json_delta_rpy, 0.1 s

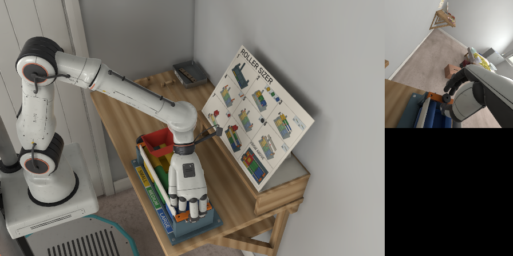R 453 -301 120, -1 1 -100, -22 -97 -1, 34, tips 21 39 177, 34 94 178, 9 95 178, -14 57 93, -30 55 84. Base. Camera 135 -995 1232, 28 65 -71, 92 -39 2

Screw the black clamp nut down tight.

{"arm": {"position": {"x": 0.1, "y": 0.4, "z": 0.0}, "rotation": {"roll": 0.2, "pitch": -0.2, "yaw": 7.7}, "grip": 0.17, "index": {"index_x": 0.0, "index_y": 1.6, "index_z": -0.4}, "middle": {"middle_x": 0.0, "middle_y": 1.4, "middle_z": -0.5}}}
